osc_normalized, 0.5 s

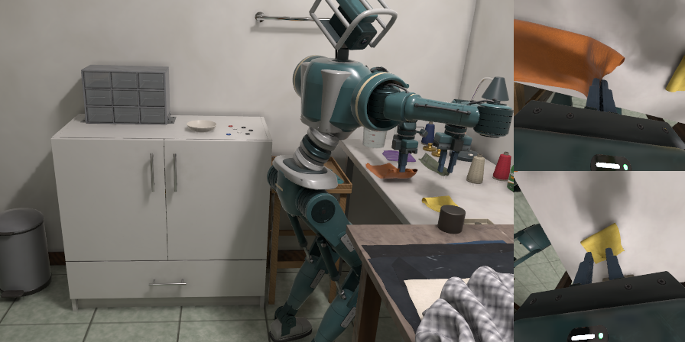R 331 -239 885, -6 2 -100, 95 -30 -7, 24. L 305 -50 821, -1 -4 -100, -18 -98 4, 3. Base. Camera -842 -1400 1416, 36 87 -35, 93 -37 4

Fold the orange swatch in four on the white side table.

[0.000, 0.000, 0.000, 0.000, 0.000, 0.000, 0.57, 0.037, 0.182, 0.134, -0.116, 0.022, 0.002, 0.98, 0.000, 0.000, 0.000]
